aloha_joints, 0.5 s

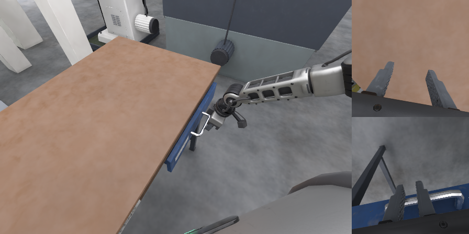R joints 70 54 -113 86 -100 36 -5, 445 -291 755, 18 17 -97, -68 73 1, 20. L joints 120 73 -119 124 -83 85 -42, 351 302 1032, 0 0 -100, 100 0 0, 56. Torso joints 465. Base. Head -19 52. Camera 111 -25 1331, 58 -20 -79, -32 -95 0
[2.098, 1.278, -2.082, 2.159, -1.454, 1.487, -0.730, 0.51, 1.213, 0.937, -1.972, 1.503, -1.753, 0.627, -0.081, 0.18, 0.465, 0.000, 0.000, 0.000, -0.330, 0.909]

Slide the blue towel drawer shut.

[2.098, 1.279, -2.083, 2.158, -1.454, 1.486, -0.732, 0.51, 1.218, 0.916, -1.963, 1.489, -1.750, 0.631, -0.077, 0.18, 0.465, 0.000, 0.000, -0.001, -0.329, 0.908]
